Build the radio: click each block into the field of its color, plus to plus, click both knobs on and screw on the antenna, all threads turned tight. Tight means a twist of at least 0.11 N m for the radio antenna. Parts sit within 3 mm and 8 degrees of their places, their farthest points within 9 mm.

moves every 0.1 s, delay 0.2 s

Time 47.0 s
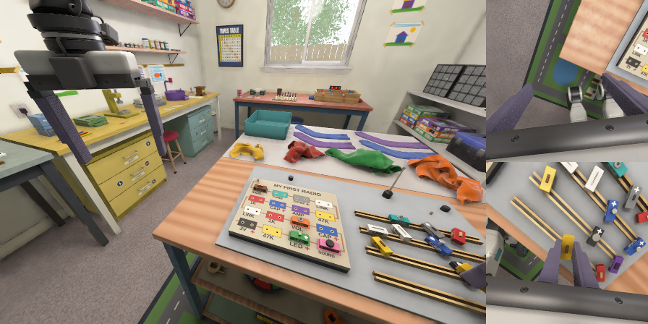C532 R605589292501600508593496537019e635537220 L440544320500600500597500524128e410490252

R457500542498475500500e501512578
R457501541498475499500e492514577
R456501542499476499500
R457502542499476499500
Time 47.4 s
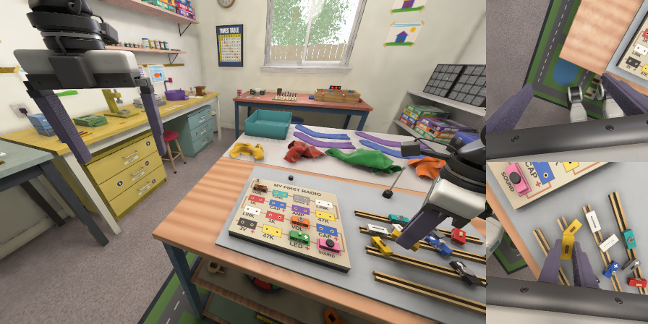C532 R585589310499600503572499569019e635542255 L440544320500600500597500524128e410490252

R458504541499476499500
R462506537500478499500
R468506531500481499500
R479504520500488500500
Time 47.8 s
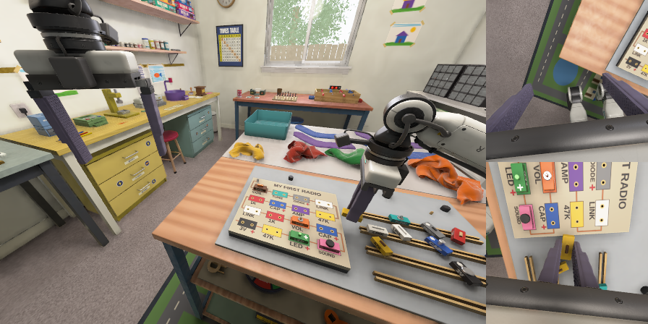C533 R567591327500600500543500590019e622548283 L440544320500600500597500524128e410490252

R490503510501494500500
R497501504
hold
hold
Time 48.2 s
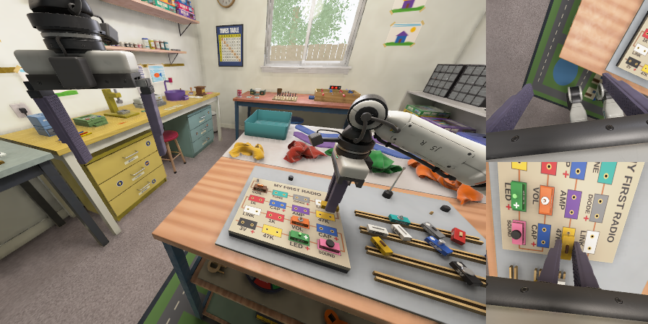C532 R561592333500600500532499595019e617550289 L440544320500600500597500524128e410490252

R500500500
R500501500
R500505500
R500510500
R500512500
R500511499
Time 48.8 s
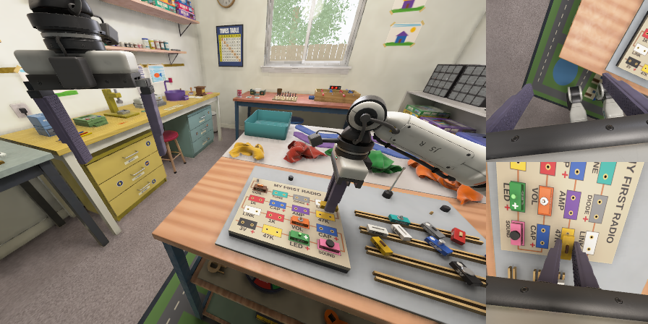C532 R561594333500600501532499595019e617550289 L440544320500600500597500524128e410490252

R500508500
R500506500
R500505500
R500505500
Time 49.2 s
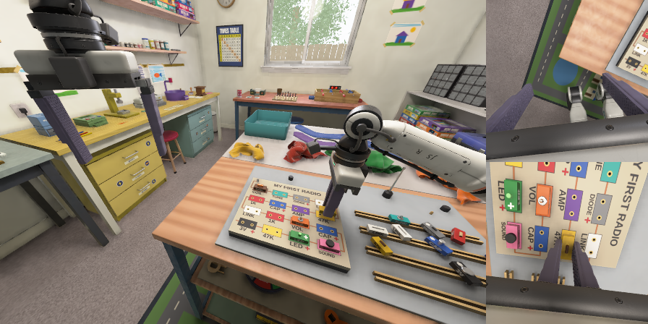C532 R561598333500600501532499595019e618551288 L440544320500600500597500524128e410490252

R500508500
R500513500
R500516500
R500519500
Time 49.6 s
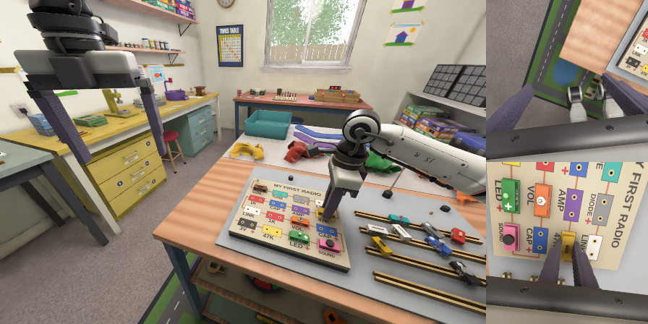C532 R561600333500600501532499595019e618552288 L440544320500600500597500524128e410490253

R500520500
hold
hold
R501516500
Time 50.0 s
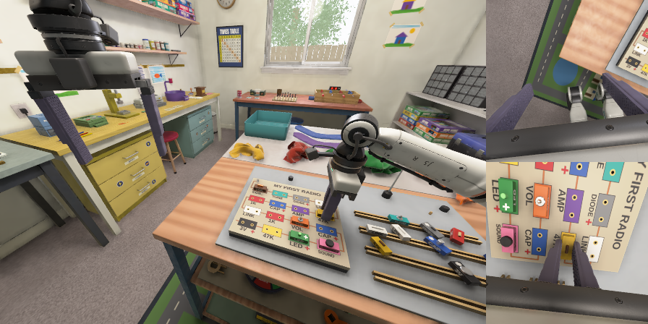C532 R561601334500600501532499595019e618553288 L440544320500600500597500524128e410490253

R501512500
R501508500
R501507500499499500500
hold
R501506500499500500500
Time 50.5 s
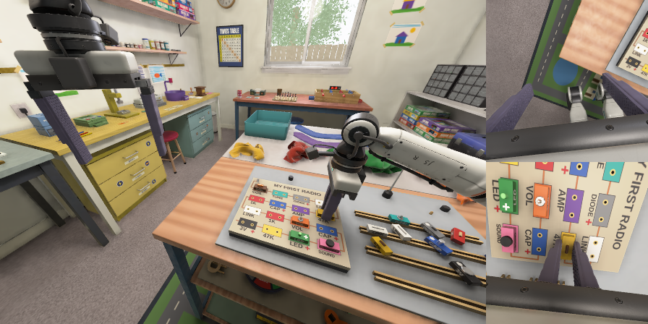C532 R561601333500600501532499595019e618552288 L440544320500600500597500524128e410490253

hold
hold
R501504500
R501501500
R501500500
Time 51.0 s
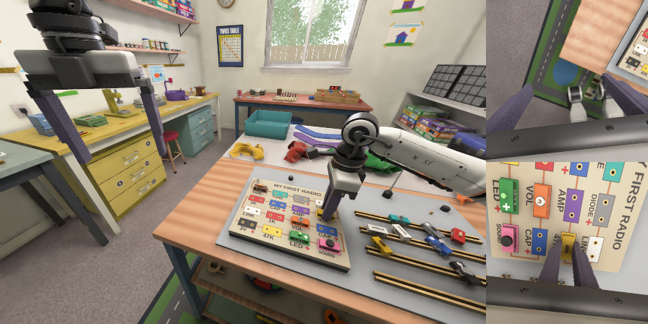C532 R561601333500600500532500595019e618552288 L440544320500600500597500524128e410490253

R500499500
R501498500
hold
hold
R501498500500500500510
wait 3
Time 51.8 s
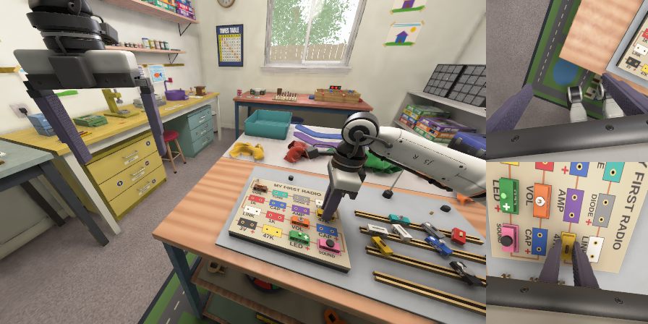C533 R561601333500600500532500595019e618552288 L440544320500600500597500524128e410490252

hold
hold
R499498500
R500493499
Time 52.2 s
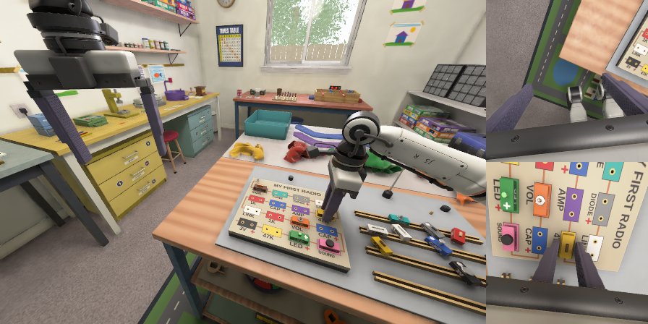C532 R561601333500600500532500595029e618552288 L440544320500600500597500524128e410490252

R504485496500505500500
R511478492500513500500
R520479485500523500500
R529488477500534499500
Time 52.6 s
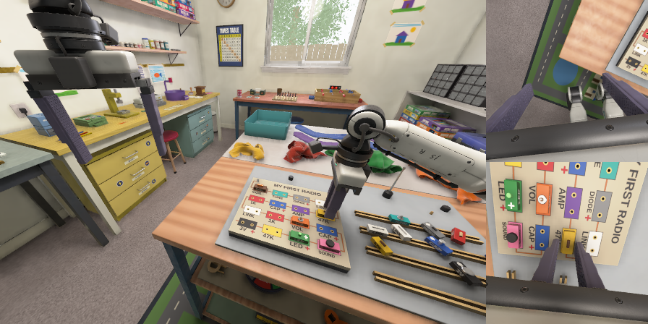C533 R563594331499600500541500591029e619550287 L440544320500600500597500524128e410490252

R534497472500542500500
R537504470499545500500
R536508471499543500500
R531510475499538500500
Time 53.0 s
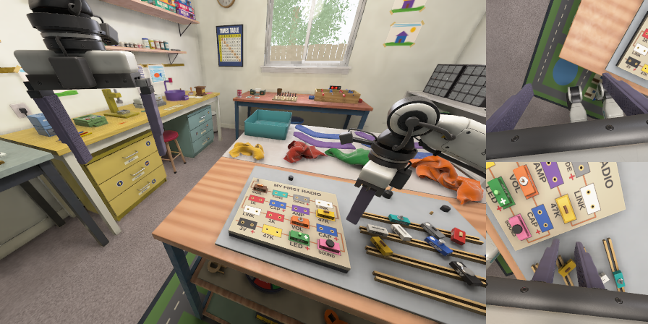C532 R578592320500600500585500553029e630546270 L440544320500600500597500524128e410490252

R523509481499529500500
R513506489500517500500
R506503496500507500500
R502502499
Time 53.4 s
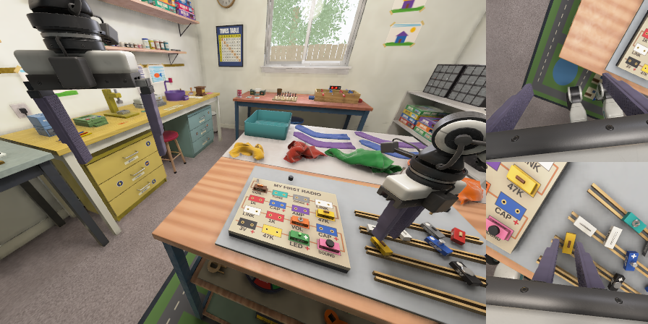C532 R588595312500600501599500511029e635542254 L440544320500600500597500524128e410490252

hold
hold
hold
R500509499494501501500
R499518499490502503500
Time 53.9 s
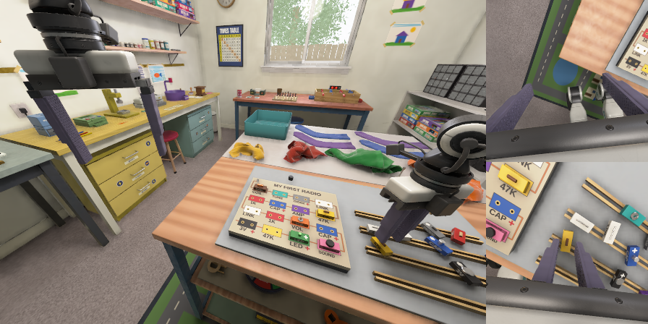C532 R589596311500600500600500510029e635541254 L440544320500600500597500524128e410490252

R499519500493502503500
R500515500
R500509500
R500505500500500500471
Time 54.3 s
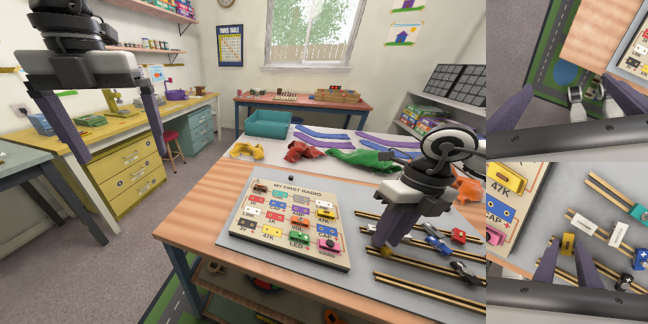C533 R588603311496599490600504507029e635543257 L440544320500600500597500524128e410490252

R500503500
hold
R500500500
R500499500
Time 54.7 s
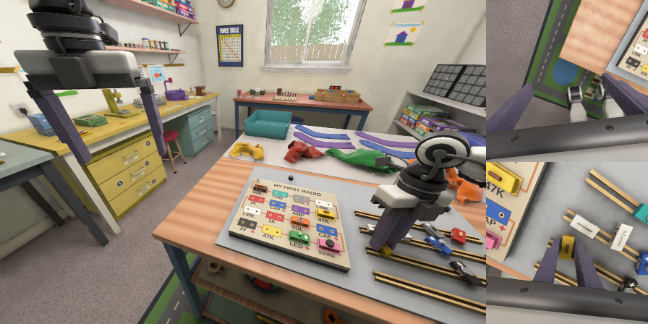C532 R588605311496599490600504507019e635543257 L440544320500600500597500524128e410490252

R500496500
R500490500
R497478500500498500500
R491468501500495499500
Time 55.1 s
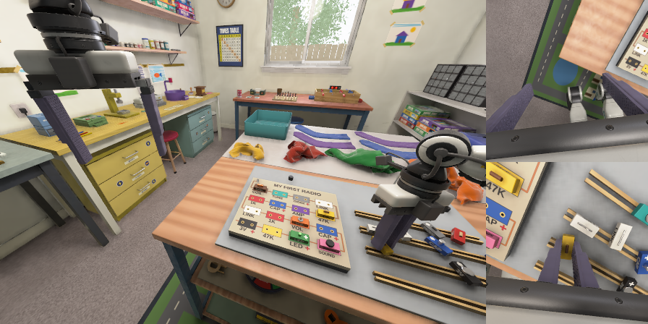C532 R588603311496599490600504507019e635543257 L440544320500600500597500524128e410490252

R478469503501489499500
R465477505501483500500e487507536 Le500500499
R455488507501478500500e481507544
R449496507502475500500e476507546
